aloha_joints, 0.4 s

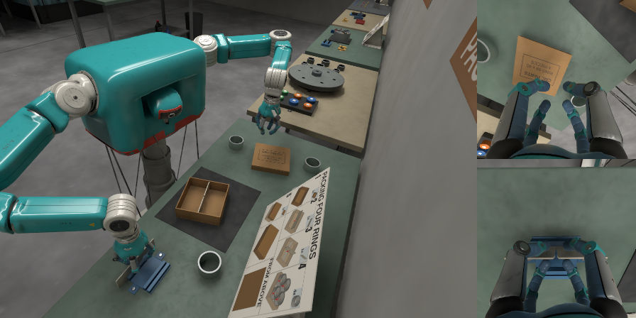R joints 33 76 -50 120 72 -78 -4, 349 -371 41, 0 0 -100, 59 81 0, 31, tips 0 -22 123, 23 0 123, 0 23 123, -23 0 123. L joints 77 71 -73 123 -87 83 -22, 380 258 182, 0 0 -100, 0 -100 0, 32, tips 0 22 123, 23 0 123, 0 -23 123, -23 0 123. Torso joints 483. Base. Camera 751 -544 766, -39 65 -65, 81 58 9
[1.350, 1.239, -1.270, 2.151, -1.516, 1.457, -0.376, 0.25, 0.000, 0.022, 0.123, 0.023, 0.000, 0.123, 0.000, -0.023, 0.123, -0.023, 0.000, 0.123, 0.570, 1.328, -0.876, 2.092, 1.251, -1.362, -0.070, 0.25, 0.000, -0.022, 0.123, 0.023, 0.000, 0.123, 0.000, 0.023, 0.123, -0.023, 0.000, 0.123, 0.483, 0.000, 0.000, 0.000]

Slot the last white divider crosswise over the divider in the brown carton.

[1.350, 1.239, -1.271, 2.151, -1.516, 1.457, -0.376, 0.25, 0.000, 0.022, 0.123, 0.022, 0.000, 0.123, 0.000, -0.022, 0.123, -0.022, 0.000, 0.123, 0.570, 1.328, -0.876, 2.093, 1.252, -1.363, -0.069, 0.14, 0.000, -0.014, 0.123, 0.015, 0.000, 0.123, 0.000, 0.016, 0.123, -0.017, 0.000, 0.123, 0.483, 0.000, 0.000, 0.000]
